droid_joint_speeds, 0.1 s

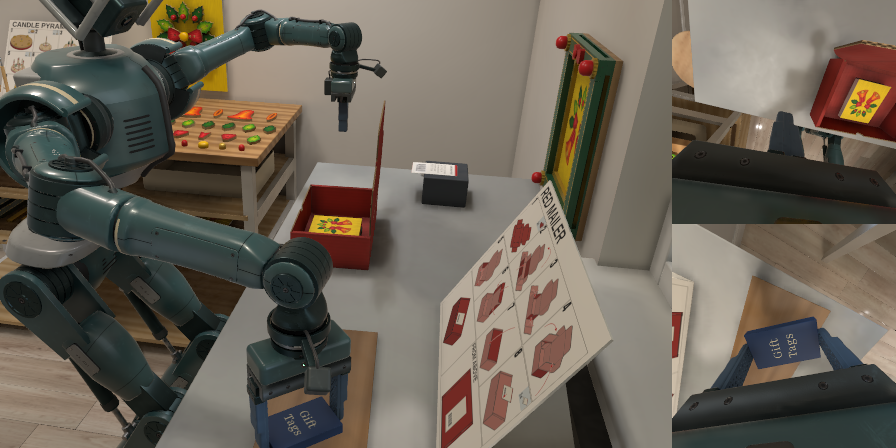R joints 99 53 -111 48 -78 83 -136, 543 -530 871, 1 -2 -100, -78 -63 1, 89. L joints 117 61 -108 99 104 -93 39, 453 326 972, 0 -1 -100, 4 -100 1, 0. Torso joints 311. Base. Camera 667 -1046 1408, -14 88 -45, 99 17 2

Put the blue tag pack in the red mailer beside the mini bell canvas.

[0.27, 0.15, 0.06, 1.01, -0.16, 0.11, 0.50, 0.21, 0.00, 0.00, 0.00, 0.00, 0.00, 0.00, 0.00, 1.00, 0.000, 0.000, 0.000, 0.00]
